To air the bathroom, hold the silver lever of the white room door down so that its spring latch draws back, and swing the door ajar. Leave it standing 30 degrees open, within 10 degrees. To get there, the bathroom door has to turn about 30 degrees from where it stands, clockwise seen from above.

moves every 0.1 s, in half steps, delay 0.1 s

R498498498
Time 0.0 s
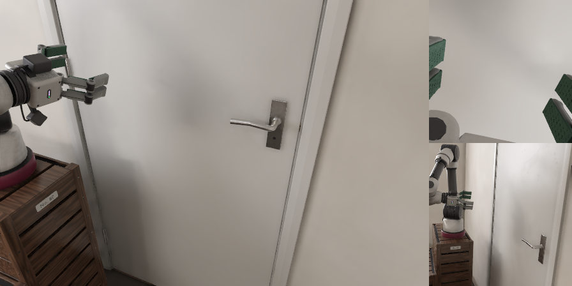C532 R432557417549507587419466548112

R504498499497498496500
R516500499495494493500
R533500501490490489500
R545504503486488486500
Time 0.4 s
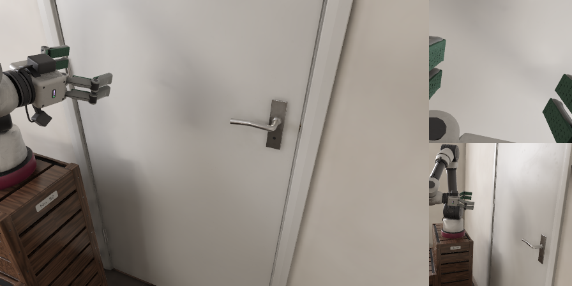C532 R434557417547507588417470547112

R555506503481484481500
R563506502476482477494
R569506503476480477500
R569508503476480477493
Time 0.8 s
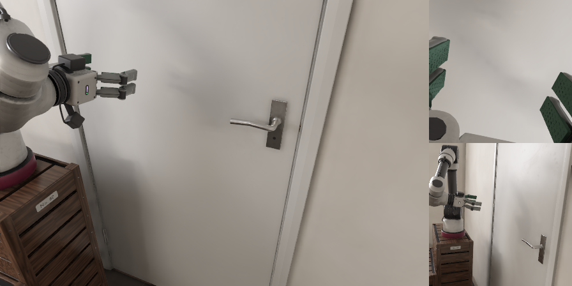C532 R447559418538515591409488539106

R567508503476480475500
R565508504476482475492
R563508504476482477500
R561508504476480477491
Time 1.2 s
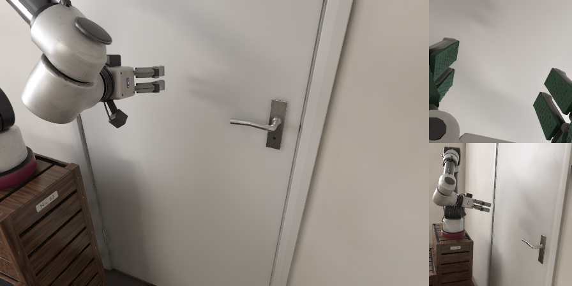C532 R461561419527525593404509525093

R559508505476480475500
R558510507476480475490
R558510507476482475500
R558510505476482475491
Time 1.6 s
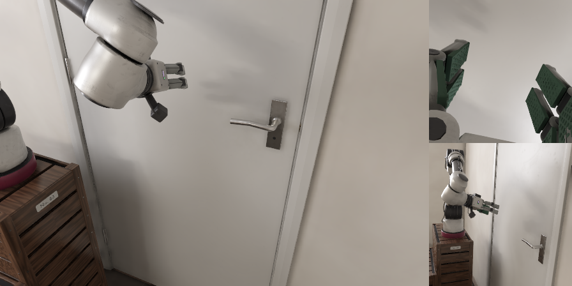C532 R474564421518538591404528507075

R554508506476480475500
R552510506476480477492
R550510506476480477500
R550510506476480475494
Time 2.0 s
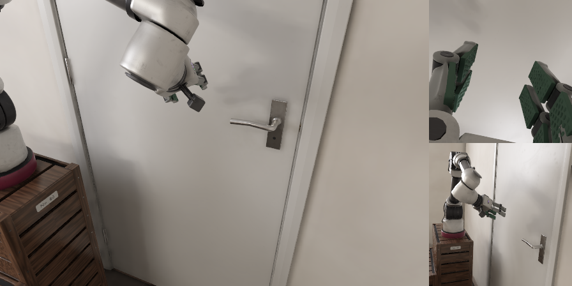C532 R486567422512550586411543487060

R548510509476482475500
R546512509476482475500
R542512510476480475500
R540512510474480476500
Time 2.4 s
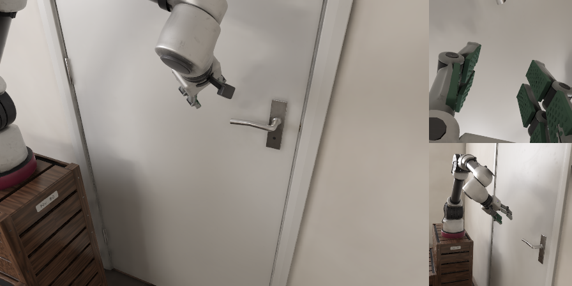C532 R497570424510563577422554467055

R540512510474480476500
R538512508476480475497
R534514511476480477500
R532512511476480477500
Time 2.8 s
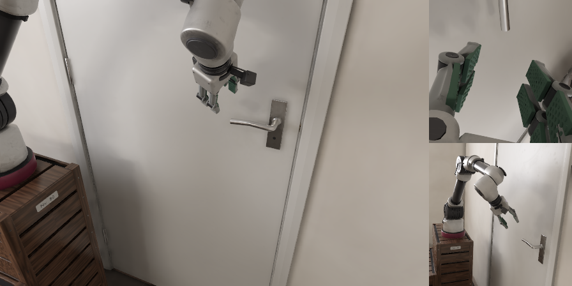C532 R505573426511574567438558446055

R530512513476480475500
R527514514476480475500
R523516515476482477500
R519516515478482479500
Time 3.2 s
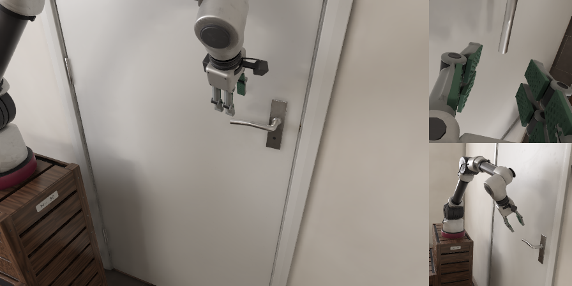C532 R512577429514582555457555428052

R512514514483486482500
R508510513486490486500
R503506508491494491500
hold
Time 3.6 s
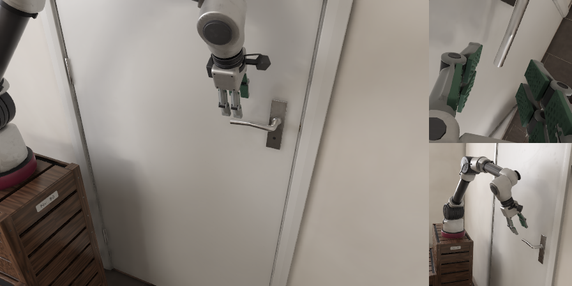C532 R515580432519587546470550419052

hold
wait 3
R496494499
R494494499
hold
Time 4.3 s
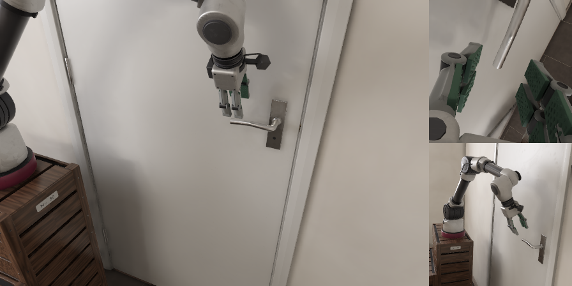C532 R515581432519587546471550418052

hold
R498496498
hold
R500504502
R504526512
R510546523502502500500
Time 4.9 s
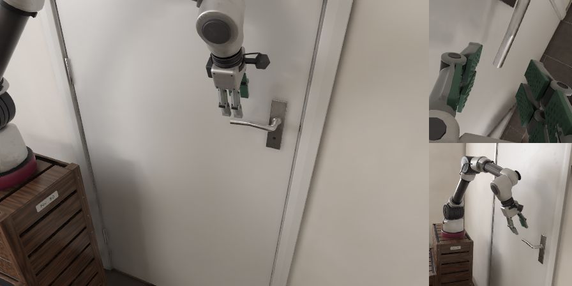C532 R515581432519587546471550418052

R513560530502502502500
R515560530
R513556528500502500500
R508542523500502498460
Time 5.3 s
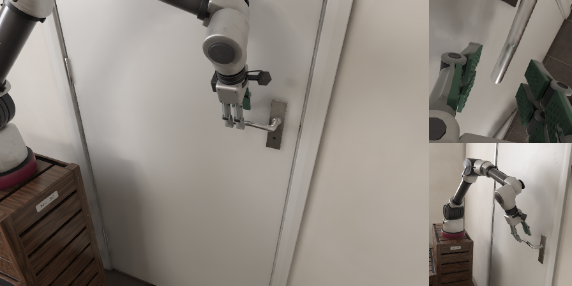C532 R518593438519587546470550419052

R503526516500500498460
R501512506500500500460
R498502502
hold
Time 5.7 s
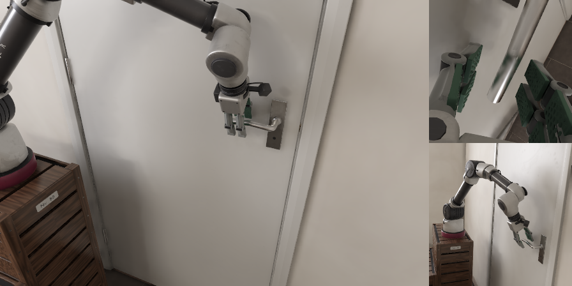C532 R520600442519587546469550419052

R496496499500500500460
hold
R498494500500498498500
hold
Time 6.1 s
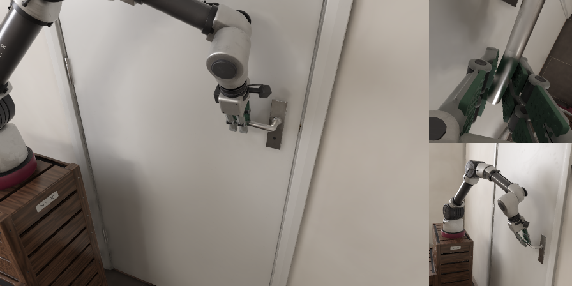C532 R520600442519587546467550420017

hold
R498502500497500492500
R498512500494504485500
R500522500490502475500
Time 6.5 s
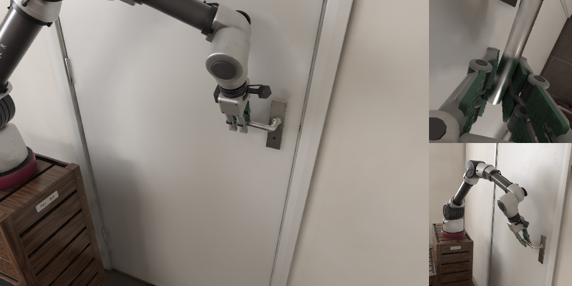C532 R520601442521586546466551421016

R502528500487500470500
R506532497484500466500
R508532497484500466500
R512532496484500466500
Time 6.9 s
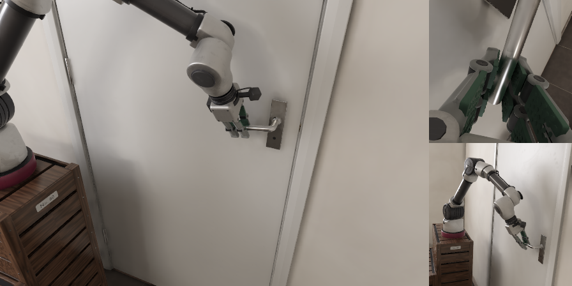C532 R520606441539583539475550417015

R514532496484500466500
R517532495485500468500
R517530493487500470500
R517526493490502475500
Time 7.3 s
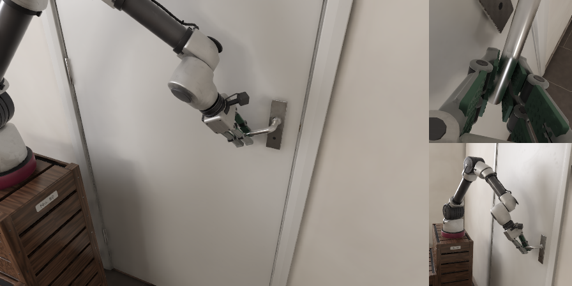C532 R523612440559575530488546412015

R515520494491502481500
R510514496496502490500
R506508499499502496500
hold
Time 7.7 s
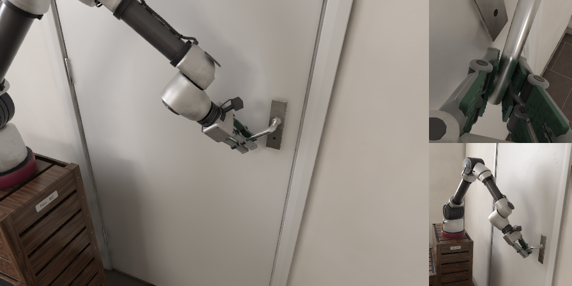C532 R525615439570567526494541409015

hold
R500506490
R495506481500504500500
R486506464500508500500
